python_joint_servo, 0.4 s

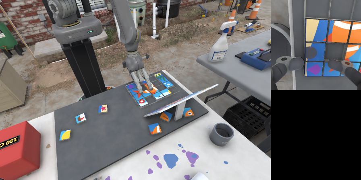R joints -34 45 -6 117 3 18 20, 484 221 48, 7 -1 -100, 100 -4 7, 49, tips 0 -37 159, 30 124 157, 0 35 162, -30 124 157. Torso joints 812. Base. Camera 1075 -62 590, -66 30 -69, 48 87 -8
arm.servo_j([-0.594, 0.785, -0.106, 2.039, 0.060, 0.306, 0.349])
arm.gripper.move(0.049)
arm.move_thumb(0.000, -0.037, 0.159)
arm.move_index(0.030, 0.124, 0.157)
arm.move_middle(0.000, 0.035, 0.162)
arm.move_ring(-0.030, 0.124, 0.157)
torso.move(0.812)
base.move(0.000, 0.000, 0.000)

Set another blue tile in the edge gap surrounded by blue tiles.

arm.servo_j([-0.367, 0.721, -0.068, 2.105, 0.013, 0.300, 0.193])
arm.gripper.move(0.050)
arm.move_thumb(0.000, -0.038, 0.159)
arm.move_ring(-0.030, 0.125, 0.157)
